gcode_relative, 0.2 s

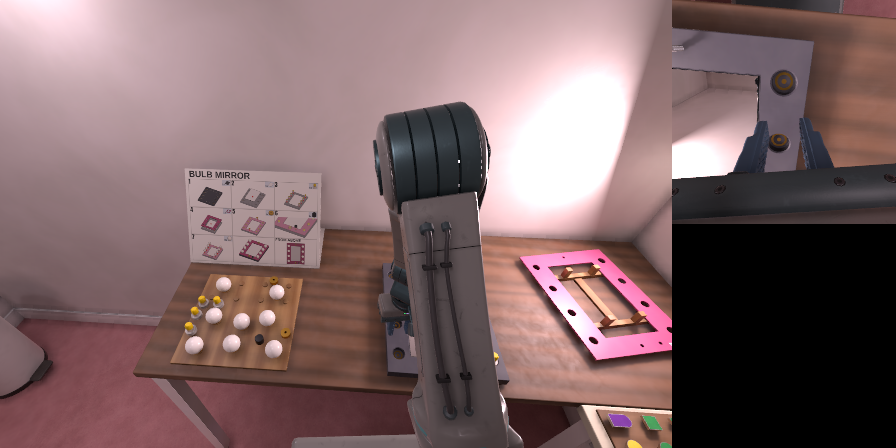R 410 -15 75, 0 0 -100, -8 100 0, 31. Base. Camera 7 148 781, 75 -2 -67, -2 -100 0

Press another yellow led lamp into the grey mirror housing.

G91 G1 X11.9 Y46.8 Z0.1
